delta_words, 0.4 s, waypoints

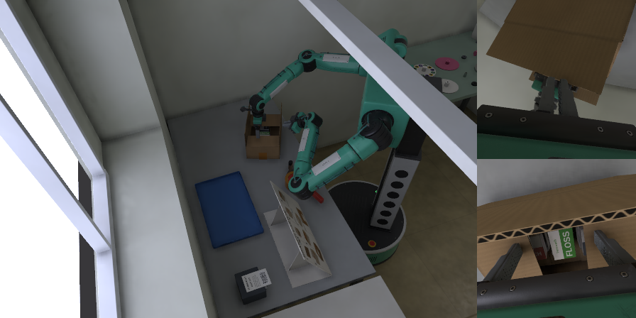R -5 1519 1557, 0 100 0, 13 0 99, 110. L 145 1408 1471, -62 58 53, -48 25 -84, 7. Base. Camera 1635, -6 75 66, 100 8 0

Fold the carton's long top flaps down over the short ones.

R down 3 away 1 tipaway 0 close 1 L left 2 down 28 away 40 tipnear 6 ccw 3 tipleft 19 open 1 B500500500
